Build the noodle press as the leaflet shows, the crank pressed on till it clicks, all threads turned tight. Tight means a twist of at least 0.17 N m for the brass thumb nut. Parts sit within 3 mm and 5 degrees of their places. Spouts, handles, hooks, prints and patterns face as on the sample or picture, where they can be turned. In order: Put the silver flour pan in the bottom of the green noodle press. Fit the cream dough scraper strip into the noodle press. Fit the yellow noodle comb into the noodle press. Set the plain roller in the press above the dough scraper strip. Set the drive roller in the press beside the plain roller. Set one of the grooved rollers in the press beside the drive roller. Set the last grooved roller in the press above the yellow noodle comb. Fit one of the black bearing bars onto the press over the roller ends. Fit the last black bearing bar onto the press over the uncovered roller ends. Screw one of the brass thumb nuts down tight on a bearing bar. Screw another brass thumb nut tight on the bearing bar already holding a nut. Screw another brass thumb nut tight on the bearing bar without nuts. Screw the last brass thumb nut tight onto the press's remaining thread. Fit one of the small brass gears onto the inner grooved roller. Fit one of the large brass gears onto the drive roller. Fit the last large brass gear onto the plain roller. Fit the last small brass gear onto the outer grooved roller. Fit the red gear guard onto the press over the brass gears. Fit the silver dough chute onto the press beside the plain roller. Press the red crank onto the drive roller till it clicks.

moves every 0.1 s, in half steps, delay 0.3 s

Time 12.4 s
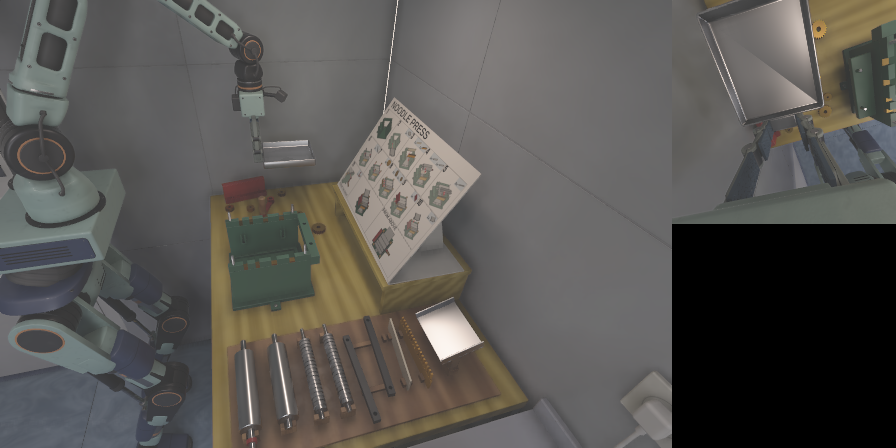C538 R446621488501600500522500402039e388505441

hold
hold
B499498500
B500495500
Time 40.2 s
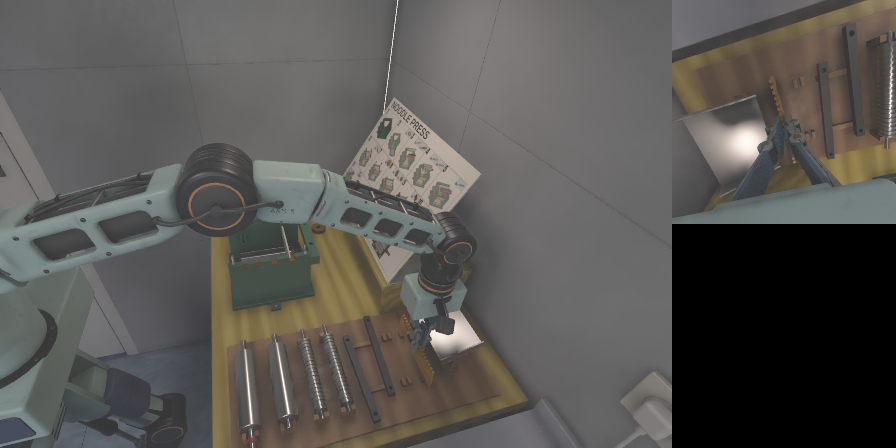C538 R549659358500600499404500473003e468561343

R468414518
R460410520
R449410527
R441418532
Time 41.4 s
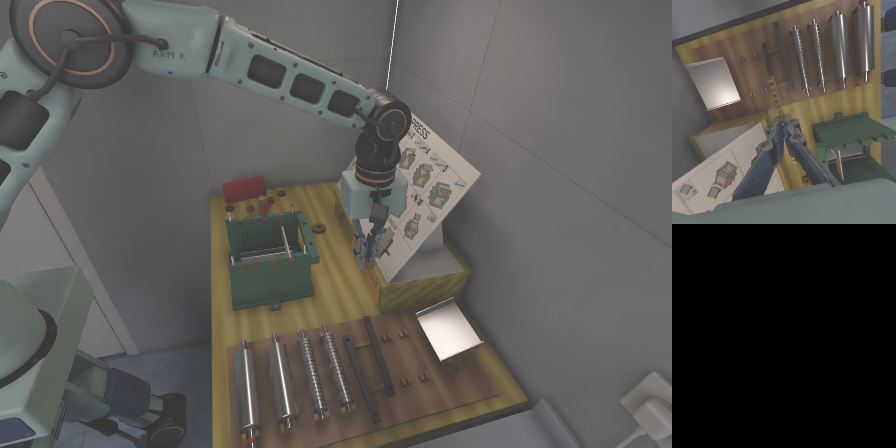C538 R515617377501600499404501473003e436516348

R406512551
R406510551
R408510552
R406510551
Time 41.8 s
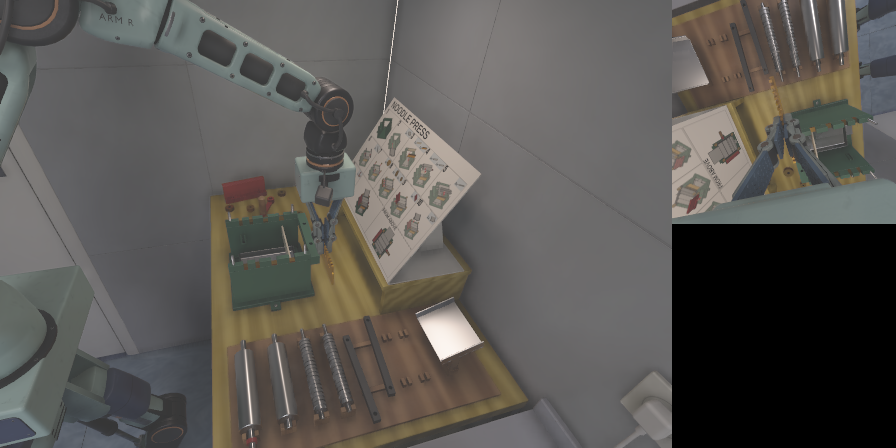C538 R494619388501600499404500473003e424509351

R406512551
R407512549
R413510548
R422510544
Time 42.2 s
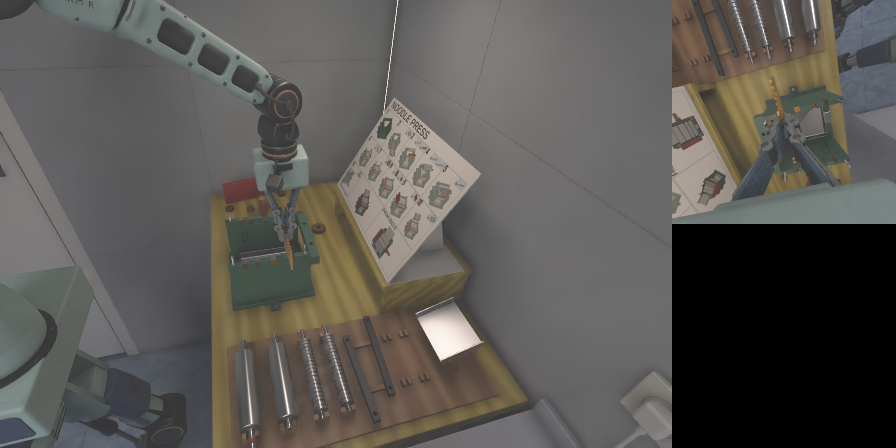C538 R474622399501600499404500473003e415505353

R440512534
R456518523
R476522513
R489524507
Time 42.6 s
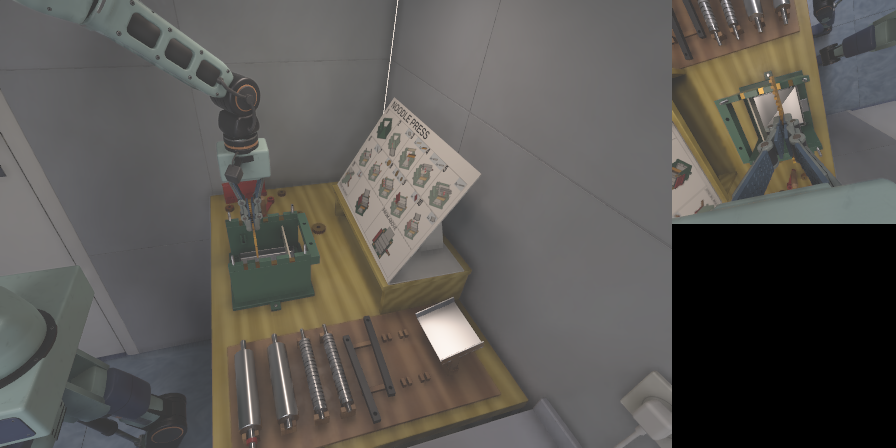C538 R456624409501600499404500473003e409504355

R496514502
hold
R500500500
R500500500
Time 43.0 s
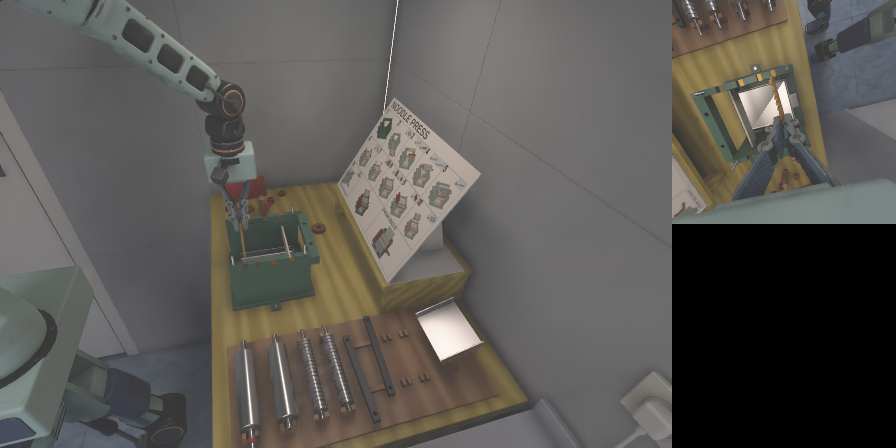C538 R451629412500600499404500473003e409505357

hold
hold
hold
R500504500
R499510502
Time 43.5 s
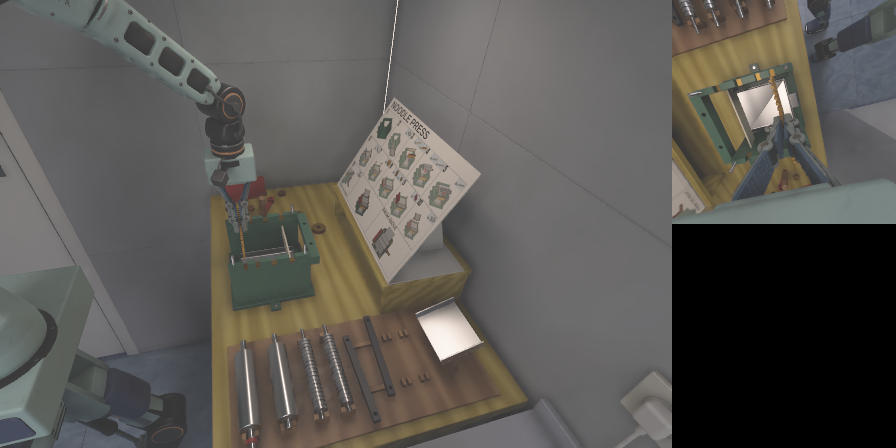C538 R451629412500600499404500473003e409505357

R499520502
R500528500
R502536501
R500538500
R500532500e517510510
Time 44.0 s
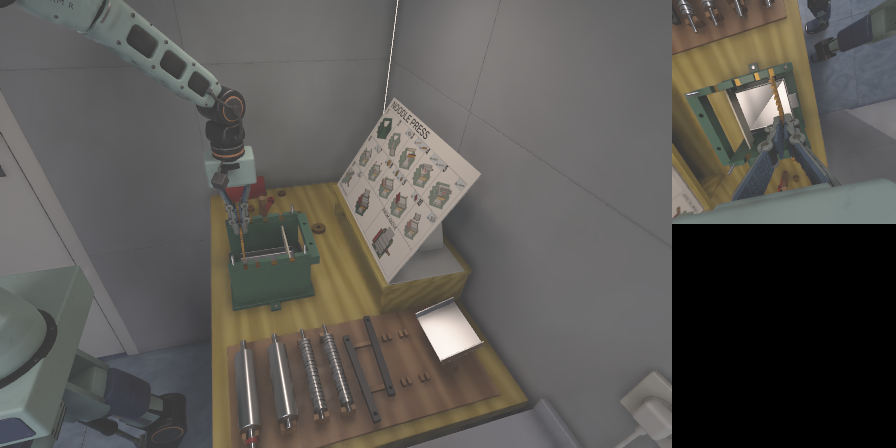C538 R451632412500600499404500473003e410506359

R500522500
R501514498
R500512500
R500510500
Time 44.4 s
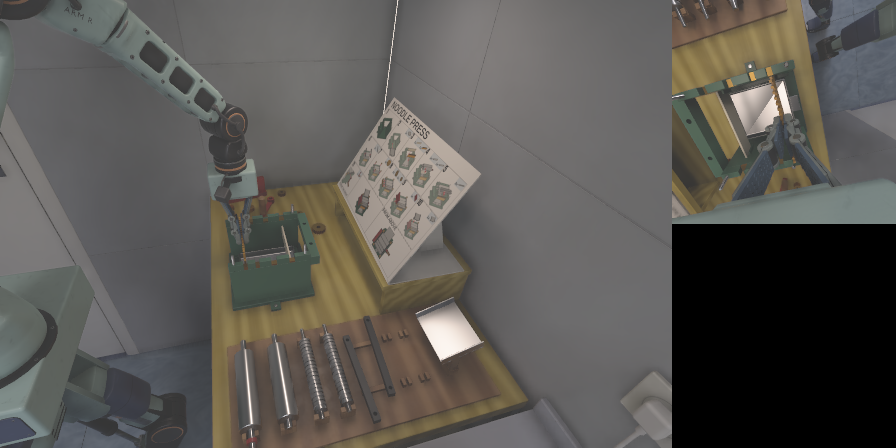C538 R451639412500600499404500473003e414509362

R500508500
R500504500
hold
R500500500
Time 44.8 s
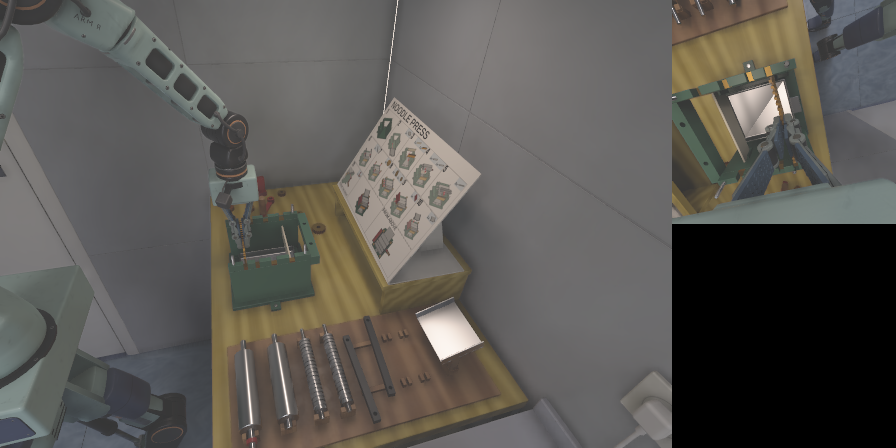C538 R451642412500600499404500473003e414510363

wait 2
R500504500
R500510500
R500518500
R500522500
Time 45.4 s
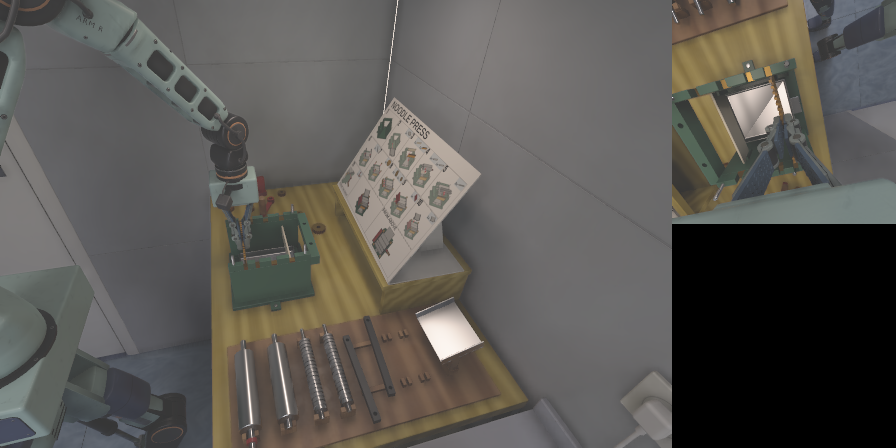C538 R451642412500600499404500473003e414510363

R500520500
R500514500
R500508500
hold
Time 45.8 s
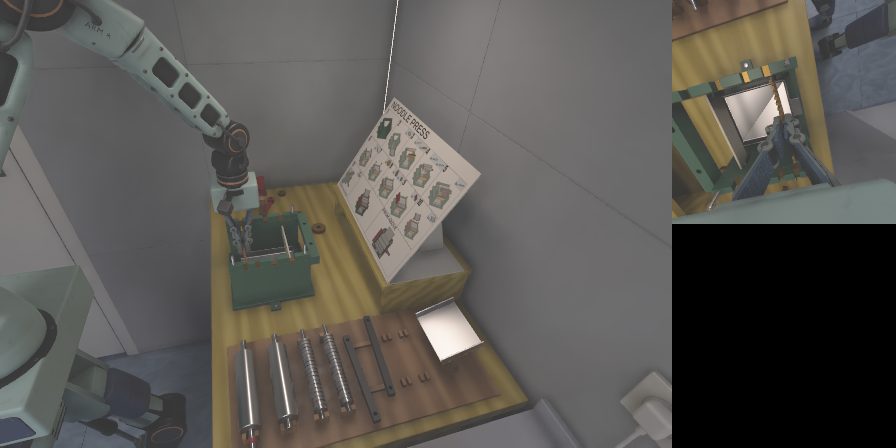C538 R451647412500600499404500473003e416512365

hold
R500502500500500500510
R500502500500500500507
hold
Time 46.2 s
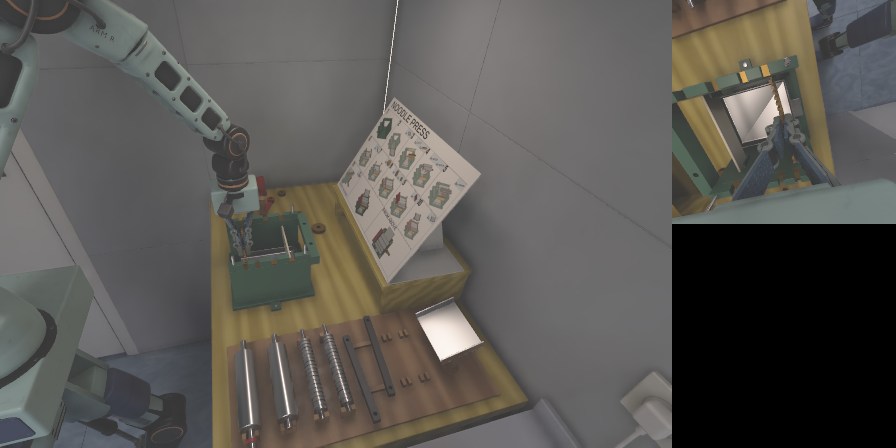C538 R451648412500600499404500473003e416512366

hold
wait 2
R500486500
R500470500
R501456498
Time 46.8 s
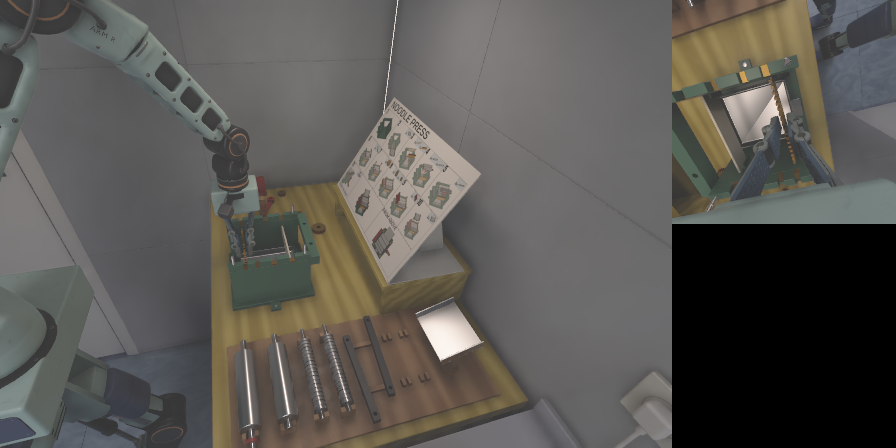C538 R451648412500600499404500473013e416512366

R502450492500500500538
R509446482
R514444464
R525442443
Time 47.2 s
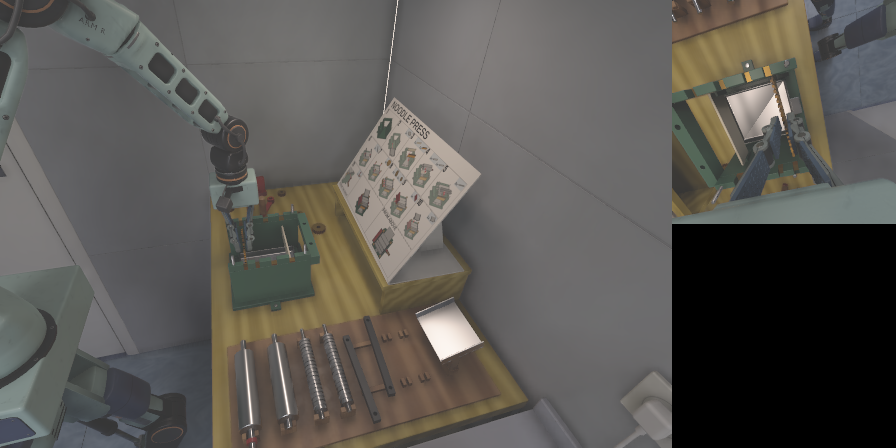C538 R451641411500600499404500473013e413508361

R532446424
R538460411
R541482405
R542508404
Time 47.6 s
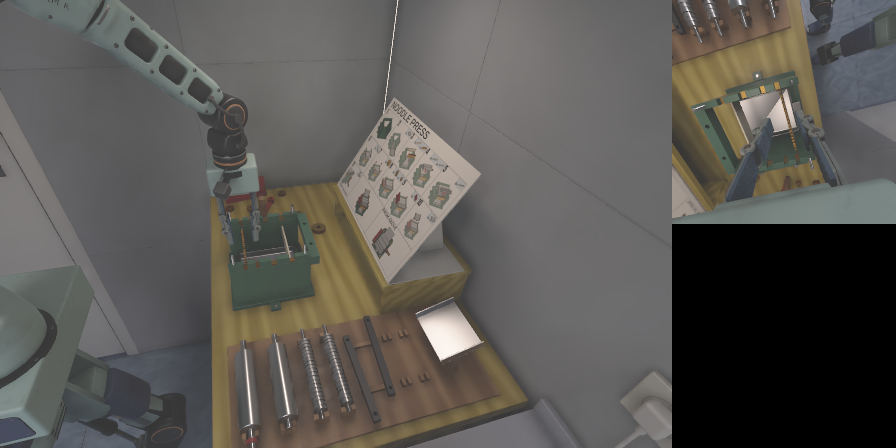C538 R455628402501600500404500473051e409502350

R542528404
R540542407
R539552412
R537558415
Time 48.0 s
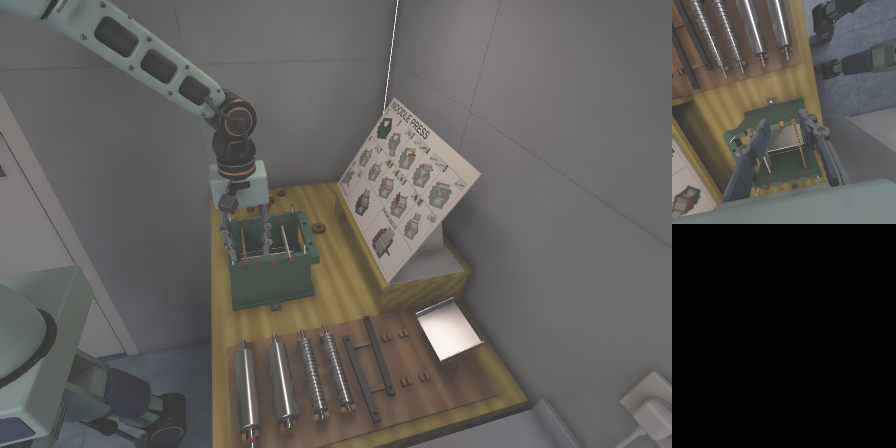C538 R462625384500600500404500473051e408500344

R537560415
R536558417
R536560417
R533556422
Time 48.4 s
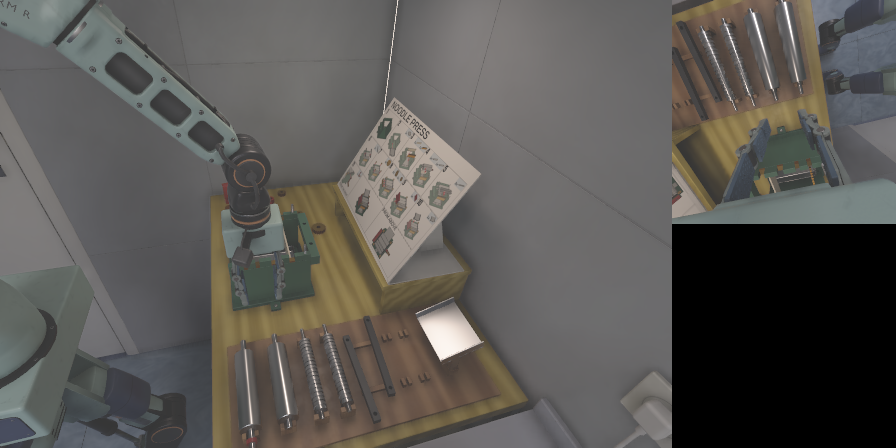C538 R472638362499600500404499473051e419504341

R529550429
R522536448
R514522469
R506510487
